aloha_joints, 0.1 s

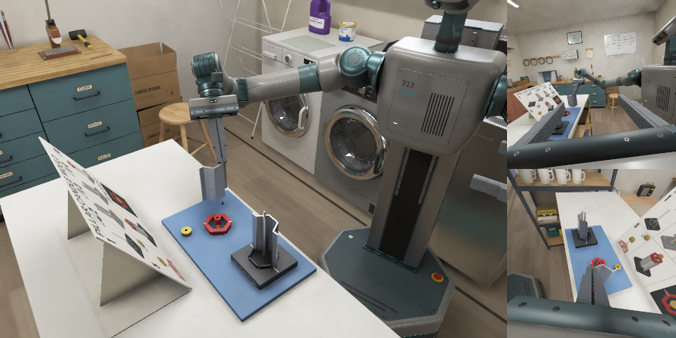R joints 46 62 -16 109 -87 86 -17, 610 -365 1024, 43 53 -74, 78 -63 1, 2. L joints 48 40 -3 103 -47 87 -32, 516 213 1188, -14 -99 -7, -99 14 5, 128. Torso joints 628. Base. Camera 1208 202 1567, -65 -50 -58, -61 80 -1
[0.840, 0.689, -0.059, 1.790, -0.822, 1.526, -0.561, 1.00, 0.806, 1.075, -0.284, 1.897, -1.518, 1.501, -0.291, 0.02, 0.628, 0.000, 0.000, 0.000]

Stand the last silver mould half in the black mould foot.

[0.840, 0.689, -0.059, 1.790, -0.822, 1.526, -0.561, 1.00, 0.894, 1.009, -0.368, 1.983, -1.730, 1.493, 0.037, 0.00, 0.628, 0.000, 0.000, 0.000]
